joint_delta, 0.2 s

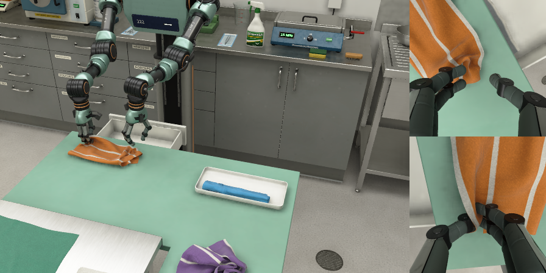R joints 45 -11 46 -3 -88 8, 645 -112 874, 5 9 -99, 100 0 5, 0, tips 0 -4 145, 12 1 146, -12 3 148. L joints 49 -12 48 -5 -96 -29, 645 110 919, 1 -6 -100, -79 61 -4, 34, tips 0 26 145, 12 -25 147, -12 -25 147. Torso joints 780. Base. Camera 1964 764 1884, -81 -23 -55, -28 96 1

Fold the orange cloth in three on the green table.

R500500499500501500500t500524485i500482489m500477487 L500504504502493555501t500500500i500500500m500499500
